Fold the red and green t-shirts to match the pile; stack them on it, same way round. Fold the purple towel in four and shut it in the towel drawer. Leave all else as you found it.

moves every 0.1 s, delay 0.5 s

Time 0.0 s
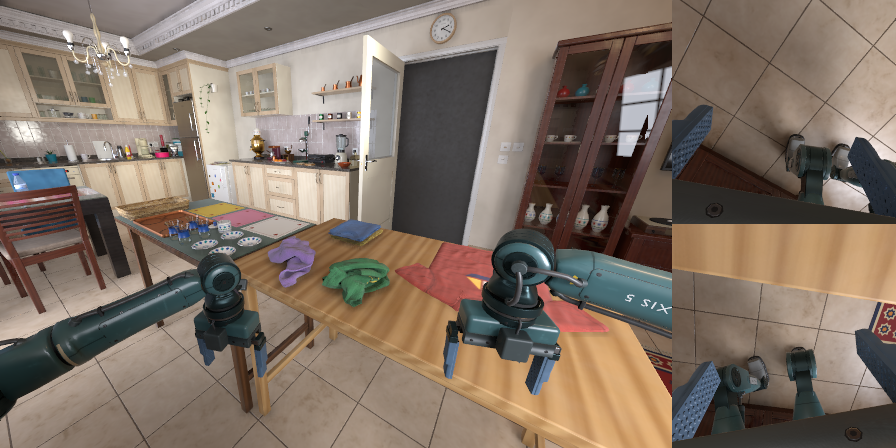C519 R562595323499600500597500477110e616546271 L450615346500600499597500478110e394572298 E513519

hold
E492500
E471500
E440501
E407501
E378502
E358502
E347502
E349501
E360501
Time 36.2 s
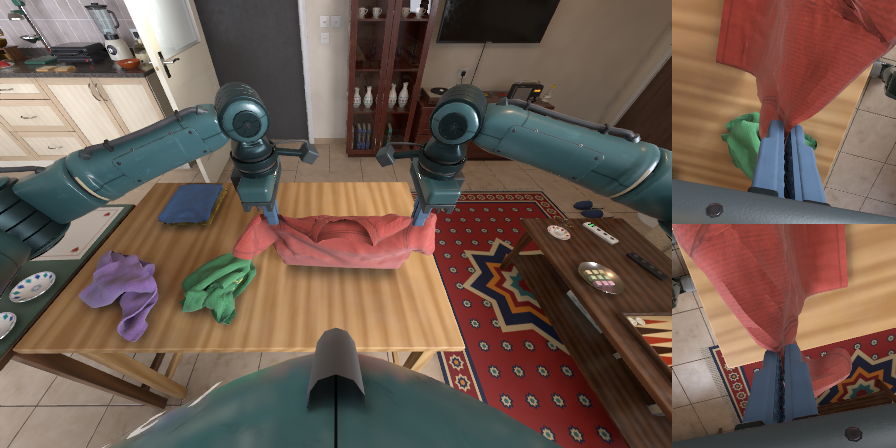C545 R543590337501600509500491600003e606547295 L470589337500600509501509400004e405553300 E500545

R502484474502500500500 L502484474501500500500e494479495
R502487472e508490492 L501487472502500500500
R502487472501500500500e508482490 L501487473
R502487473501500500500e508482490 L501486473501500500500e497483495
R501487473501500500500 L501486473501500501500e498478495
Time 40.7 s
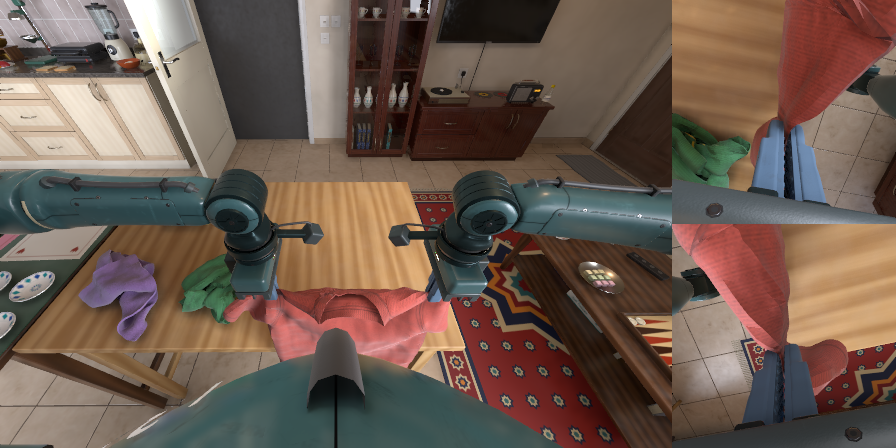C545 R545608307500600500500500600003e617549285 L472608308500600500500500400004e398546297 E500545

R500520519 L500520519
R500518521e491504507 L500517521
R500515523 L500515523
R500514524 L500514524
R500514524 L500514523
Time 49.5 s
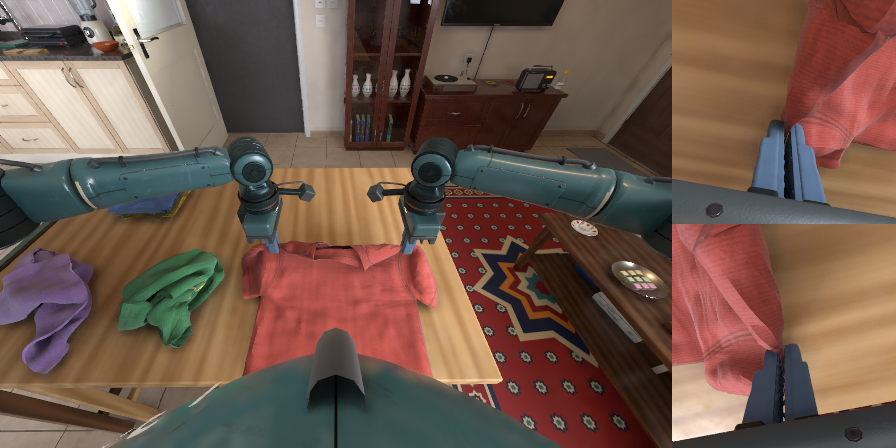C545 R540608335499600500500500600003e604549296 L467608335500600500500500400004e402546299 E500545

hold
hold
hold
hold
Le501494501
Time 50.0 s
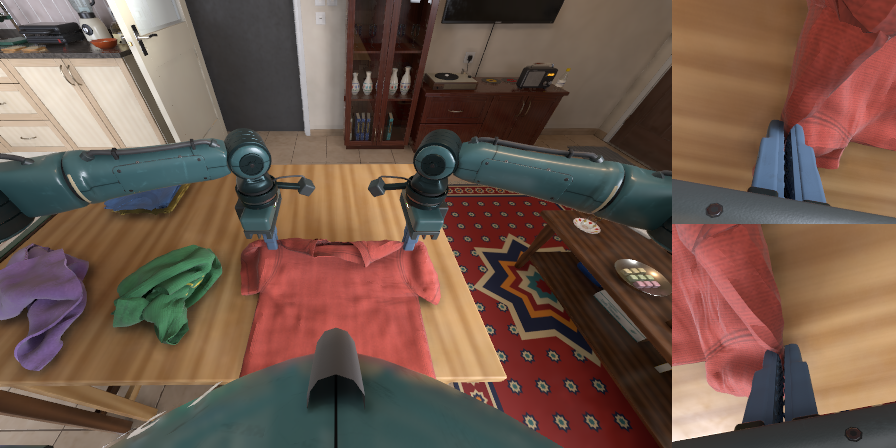C545 R540607335500600500500500600003e605549296 L467606335500600500500500400004e402545299 E500545

Le501483502
Le504473502
Le506467502
Le507468501
Le510468501
L501500500e513468501
Le515467500
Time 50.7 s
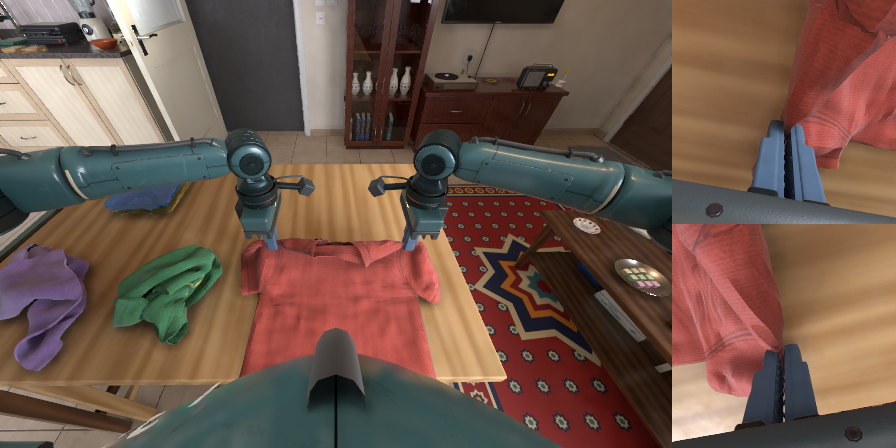C545 R540607335500600500500500600003e605549296 L467607335500600500500500400004e402542299 E500545

Le516469499
Le518471499
Le520471498
Le522471497
Le524474497
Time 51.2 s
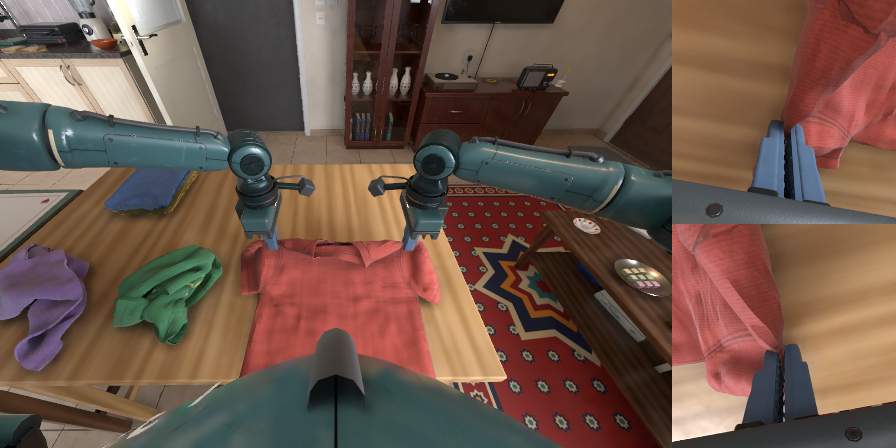C545 R540607335500600500500500600003e605549296 L468606335500600500500500400004e408521300 E500545

R500500500496500500500 L499500500496500500500e519484499
R499501501491500500500 L499501500491500500500e512501505
R499501502487500500500 L500502501487500500500
R500502501486500499500 L500502501485501500500
R500501501486500499500 L500501500485501500500
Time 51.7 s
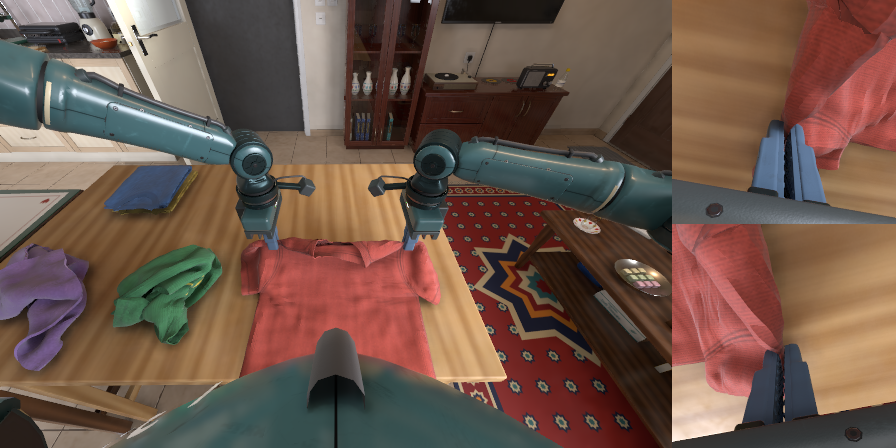C545 R540607335500600500500500600003e605548296 L467606335500600500500500400004e416509299 E500545

R500501501486500500500 L500501500485500500500
R500501501486500500500 L500502500486500500500
R500501501486500500500 L500501501486500500500e511518509
R499500501486500499500 L500501501486500500500
R500500501486499499500 L499501501486500500500
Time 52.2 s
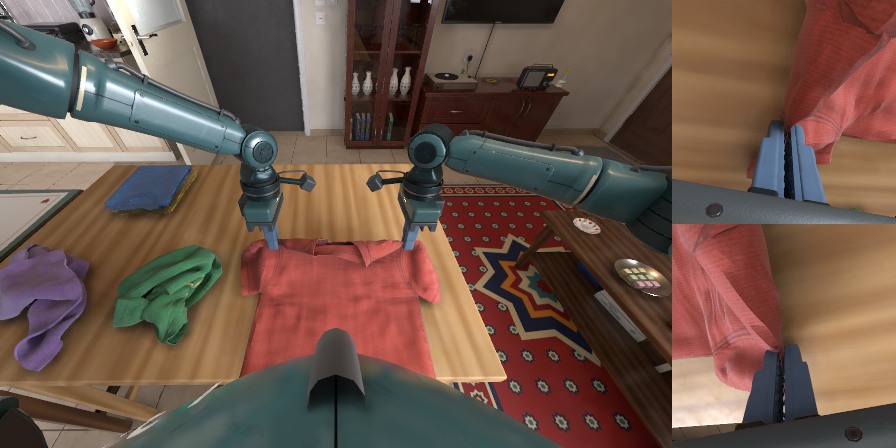C545 R540607335500599484500516599003e600549299 L467607336500599484500484401003e422510302 E500545

R500503501486499500500e479501509 L499503502486500500500
R500506503487500500500 L500506503487500500500
R500508505489500500500e475500509 L500508504488500501500
R500509505489500499500 L500509504488500500500
R501509505489500499500 L500509504488500500500
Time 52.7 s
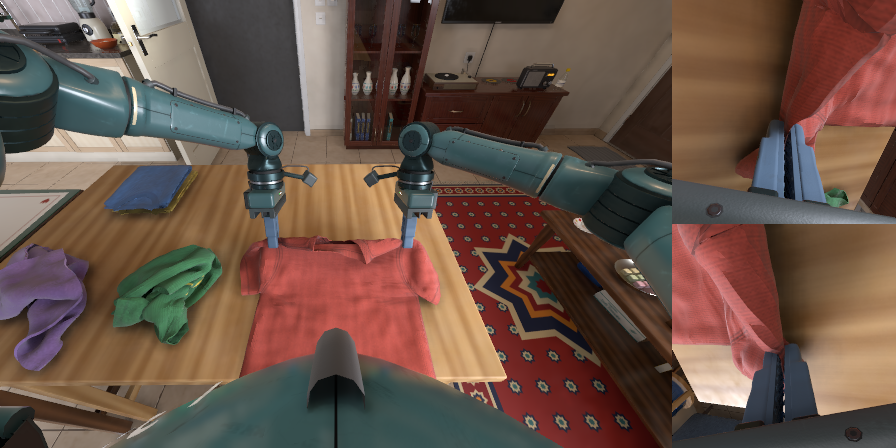C545 R540607336500591459501541591003e591551303 L467607336500591459500459409003e427520307 E500545

R500510503488500500500e464507507 L500510504488500500500
R500510504491500500500e463502506 L500510505492500500500
R500510507e469501504 L499511506
R501513504498500499500e470505502 L498511507499500501500
R502514504498501499500e466508499 L498512506
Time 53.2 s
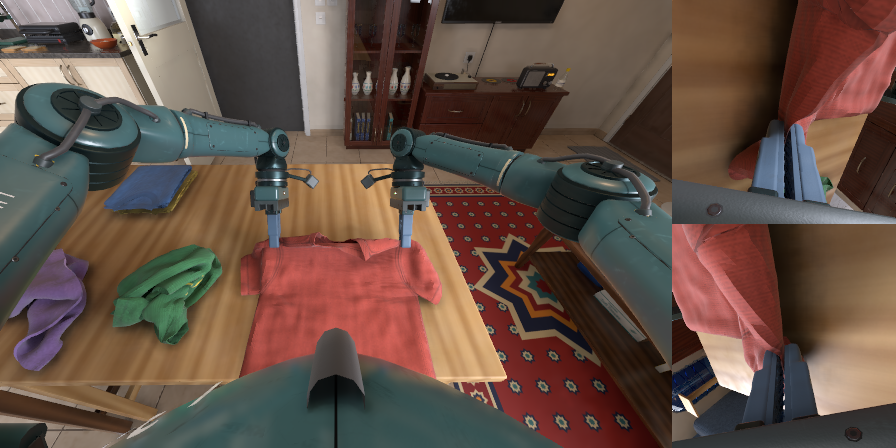C545 R540610338500579439500561579003e578552308 L467610338500579438500438421003e436535311 E500545

R501508508501500500500e468507498 L500508504
R500501508e482504498 L501503502
R500499503502500500500e494501499 L501500501
Re500499500
hold
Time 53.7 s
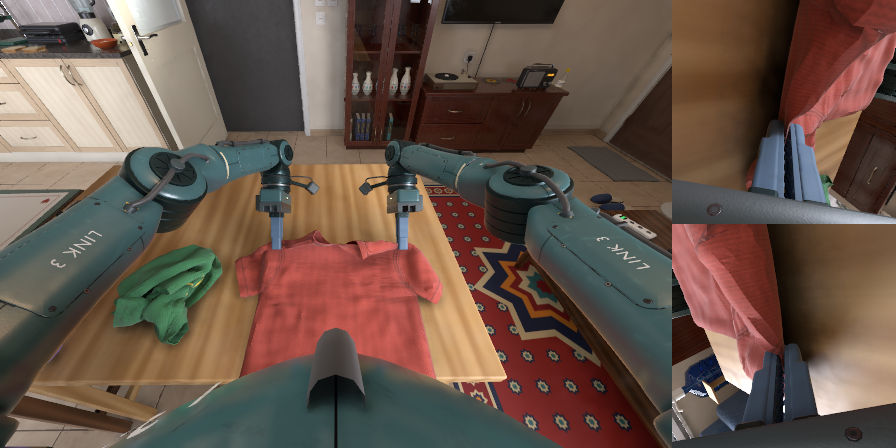C545 R540617339500569428500572569003e557556310 L467616341500570429500429430003e451555310 E500545

hold
hold
R500501500
hold
hold
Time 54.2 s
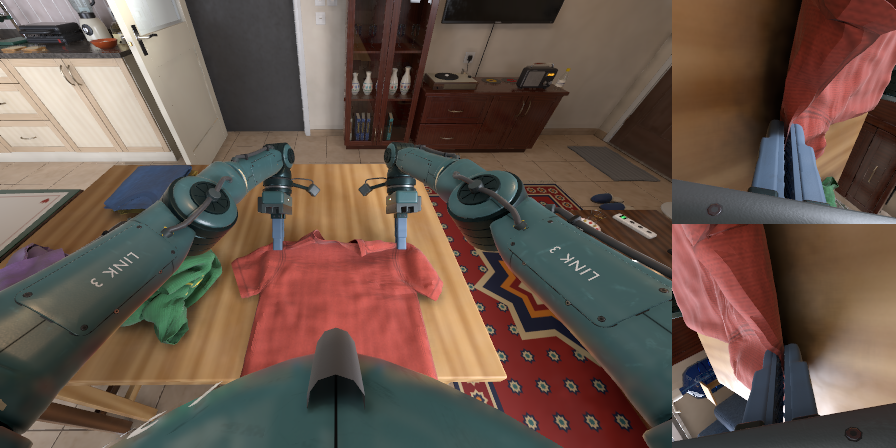C545 R540617342500571430500570571003e553556310 L467617341500571429500429429003e455559309 E500545

hold
hold
hold
hold
hold
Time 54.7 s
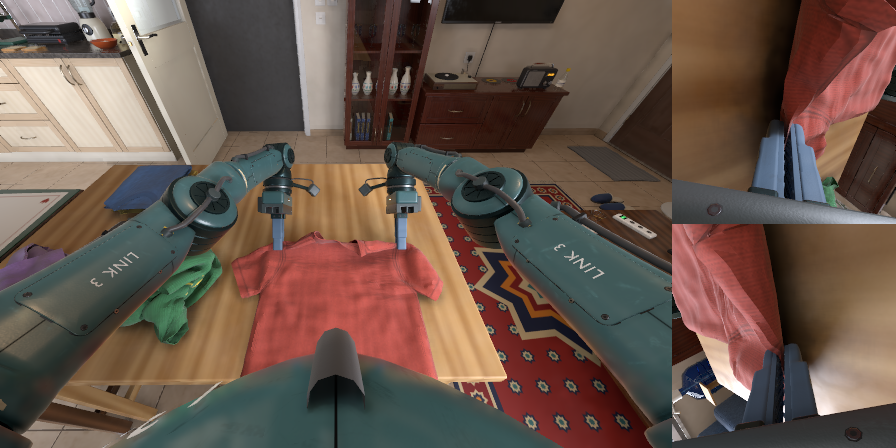C545 R540618342500571430500570571003e553556310 L467617341500571429500429429003e455559309 E500545

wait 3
R500500505503500500500 L500501506504500500500
R500501511507500500500 L500502512507500500500
R500501513509500500500 L499502515509500500500e495490502
R500501513509500500500 L500502514509500500500e488485503
R500501513509500500500 L500501514509500500500
R500501513509500500500e510494502 L501502514509500499500
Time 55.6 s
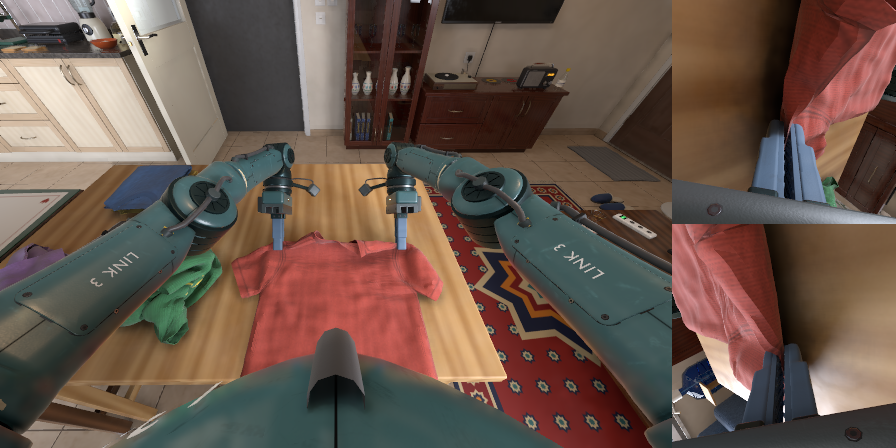C545 R540618342500571430500570571003e553556310 L467617341500571429500429429003e455559309 E500545

R500501513509500500500 L500502514509500500500
R500501513509500501500 L500501514510500500500
R500500514509500501500 L500500513510500500500
R500500514509500500500 L500500514510500499500
R500501514509500500500 L500501515509500499500e492497501
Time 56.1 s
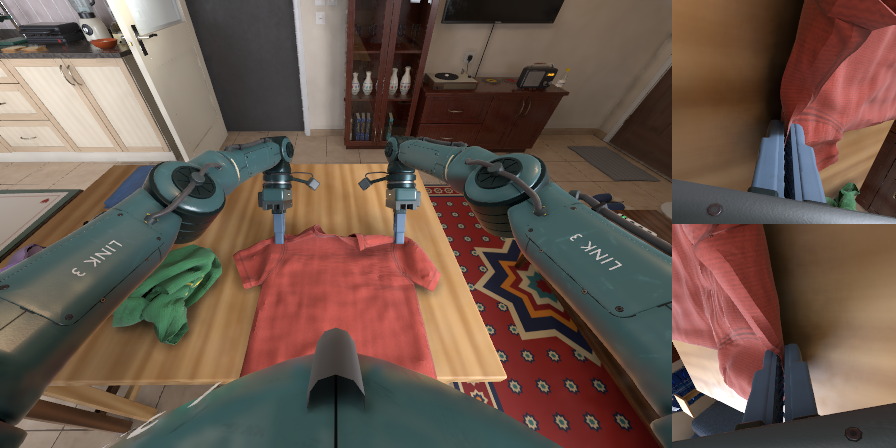C545 R540618349500581442500558581003e558551311 L467618349500581442500442419003e451553311 E500545

R500501515509500500500 L500501516509500500500e494500500
R500501516509500500500 L500501515509500500500
R500501515509500500500 L500500515509500500500
R500501515509500500500 L500501516509500500500
R500500516509500500500 L500501516509500500500
